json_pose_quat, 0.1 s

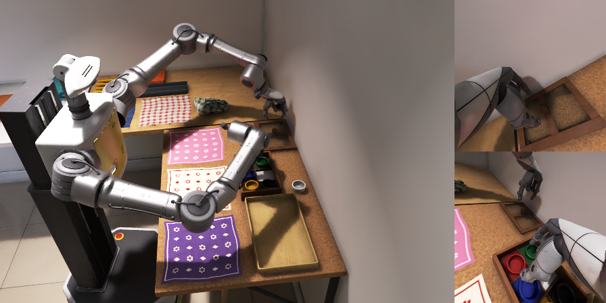R 611 159 869, -17 18 -97, 71 71 1, 41, tips 12 12 134, 17 90 136, 7 47 80, -11 43 71. L 715 397 888, -1 0 -100, -97 -25 1, 36, tips 13 -15 134, 16 -86 135, 7 -47 80, -11 -44 71. Base. Camera 641 -988 1805, -8 78 -63, 100 8 -4
{"right": {"position": [0.611, 0.159, 0.869], "rotation": [0.113, -0.380, -0.916, -0.053], "gripper": 0.041, "thumb": [0.012, 0.012, 0.134], "index": [0.017, 0.090, 0.136], "middle": [0.007, 0.047, 0.080], "ring": [-0.011, 0.043, 0.071]}, "left": {"position": [0.715, 0.397, 0.888], "rotation": [0.003, 0.792, -0.611, -0.002], "gripper": 0.036, "thumb": [0.013, -0.015, 0.134], "index": [0.016, -0.086, 0.135], "middle": [0.007, -0.047, 0.080], "ring": [-0.011, -0.044, 0.071]}, "base": [0.000, 0.000, 0.000]}

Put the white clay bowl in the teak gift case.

{"right": {"position": [0.628, 0.150, 0.868], "rotation": [0.112, -0.432, -0.893, -0.060], "thumb": [0.013, 0.011, 0.134], "ring": [-0.011, 0.044, 0.071]}, "left": {"position": [0.715, 0.396, 0.888], "index": [0.017, -0.087, 0.135], "ring": [-0.011, -0.043, 0.071]}}
